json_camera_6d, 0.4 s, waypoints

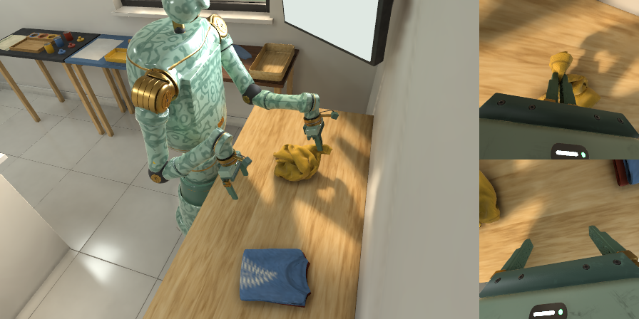R 2 92 1153, 33 73 60, -33 68 -65, 110. L 340 -52 1306, 35 80 49, -39 60 -70, 5. Base. Camera 1015, -9 -70 -71
{"right": {"position": [0.002, 0.092, 1.153], "rotation": [0.888, -0.017, -0.460, -0.326, 0.682, -0.654], "gripper": 0.110}, "left": {"position": [0.340, -0.052, 1.306], "rotation": [0.854, -0.049, -0.519, -0.390, 0.599, -0.699], "gripper": 0.005}, "base": [0.000, 0.000, 0.000]}

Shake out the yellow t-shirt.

{"right": {"position": [0.001, 0.093, 1.153], "rotation": [0.888, -0.018, -0.460, -0.326, 0.682, -0.654], "gripper": 0.110}, "left": {"position": [0.336, -0.074, 1.293], "rotation": [0.909, -0.256, -0.327, -0.140, 0.552, -0.822], "gripper": 0.003}, "base": [0.000, 0.000, 0.000]}
